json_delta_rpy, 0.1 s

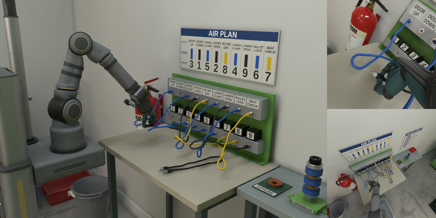R 438 -21 923, -6 18 -98, 98 20 -3, 1, tips 15 29 90, 16 48 91, 5 38 53. Base. Camera -356 -1190 1426, 58 77 -28, 80 -60 0

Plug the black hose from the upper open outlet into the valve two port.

{"arm": {"position": {"x": 1.5, "y": -0.4, "z": 11.4}, "rotation": {"roll": 1.3, "pitch": 1.5, "yaw": -6.0}, "grip": 0.00}}
